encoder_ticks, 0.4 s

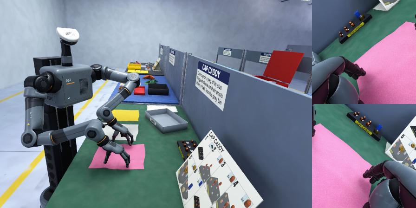R joints 10 25 -19 111 29 -72 0, 561 -161 33, 1 1 -100, 87 50 2, 96, tips 17 -13 122, 29 106 123, 6 107 125, -18 107 121. L joints 81 35 -106 118 44 -90 142, 470 11 31, 0 0 -100, -87 -50 0, 96, tips 17 13 122, 29 -102 125, 6 -107 125, -13 -41 66. Torso joints 668. Base. Camera 1086 -833 665, -40 86 -33, 89 44 6
2167,2329,1827,3308,2373,1230,2053,96,17,-13,122,29,106,123,6,107,125,-18,107,121,2971,2441,843,3391,2548,1027,3662,96,17,13,122,29,-102,125,6,-107,125,-13,-41,66,668,0,0,2048

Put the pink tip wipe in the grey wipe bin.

2164,2327,1824,3298,2370,1242,2049,96,17,-12,122,29,106,124,6,106,124,-18,107,121,2964,2432,836,3381,2539,1028,3665,96,17,13,122,29,-106,123,6,-107,124,-13,-41,67,668,0,0,2048
